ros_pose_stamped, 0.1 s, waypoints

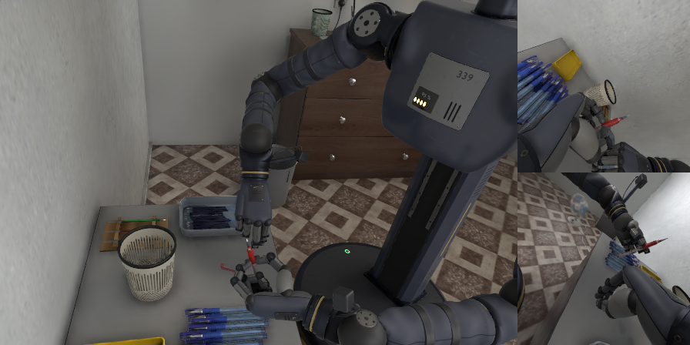R 440 -119 670, 0 1 -100, 53 85 1, 0, tips 15 40 124, 24 51 126, 6 55 125, -10 42 59, -22 40 54. L 536 -25 753, -19 -98 10, -93 22 31, 0, tips 18 -35 106, 19 -55 108, 6 -44 64, -10 -42 58, -21 -41 52. Camera 827 316 1263, -52 -63 -58, -81 58 10
right_pose: {position: {x: 0.4403, y: -0.1191, z: 0.6697}, orientation: {x: -0.275, y: -0.962, z: -0.007, w: 0.001}}
right_gripper: {position: 0.0000}
right_thumb: {thumb_x: 0.0152, thumb_y: 0.0404, thumb_z: 0.1243}
right_index: {index_x: 0.0238, index_y: 0.0513, index_z: 0.1258}
right_middle: {middle_x: 0.0059, middle_y: 0.0554, middle_z: 0.1251}
right_ring: {ring_x: -0.0096, ring_y: 0.0418, ring_z: 0.0593}
right_little: {little_x: -0.0218, little_y: 0.0403, little_z: 0.0537}
left_pose: {position: {x: 0.5363, y: -0.0251, z: 0.7534}, orientation: {x: 0.502, y: -0.443, z: 0.375, w: 0.641}}
left_gripper: {position: 0.0000}
left_thumb: {thumb_x: 0.0177, thumb_y: -0.0345, thumb_z: 0.1064}
left_index: {index_x: 0.0190, index_y: -0.0548, index_z: 0.1082}
left_middle: {middle_x: 0.0064, middle_y: -0.0442, middle_z: 0.0644}
left_ring: {ring_x: -0.0100, ring_y: -0.0420, ring_z: 0.0576}
left_little: {little_x: -0.0213, little_y: -0.0408, little_z: 0.0522}

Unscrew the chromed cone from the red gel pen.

right_pose: {position: {x: 0.4395, y: -0.1211, z: 0.6461}, orientation: {x: -0.300, y: -0.954, z: -0.001, w: -0.002}}
right_thumb: {thumb_x: 0.0158, thumb_y: 0.0453, thumb_z: 0.1226}
right_index: {index_x: 0.0229, index_y: 0.0481, index_z: 0.1247}
right_middle: {middle_x: 0.0056, middle_y: 0.0526, middle_z: 0.1241}
right_ring: {ring_x: -0.0096, ring_y: 0.0419, ring_z: 0.0592}
right_little: {little_x: -0.0213, little_y: 0.0403, little_z: 0.0543}
left_pose: {position: {x: 0.5393, y: -0.0217, z: 0.7532}, orientation: {x: 0.505, y: -0.436, z: 0.363, w: 0.651}}
left_gripper: {position: 0.0004}
left_thumb: {thumb_x: 0.0183, thumb_y: -0.0390, thumb_z: 0.1042}
left_index: {index_x: 0.0197, index_y: -0.0509, index_z: 0.1061}
left_middle: {middle_x: 0.0064, middle_y: -0.0441, middle_z: 0.0647}
left_ring: {ring_x: -0.0101, ring_y: -0.0421, ring_z: 0.0585}
left_little: {little_x: -0.0213, little_y: -0.0419, little_z: 0.0515}
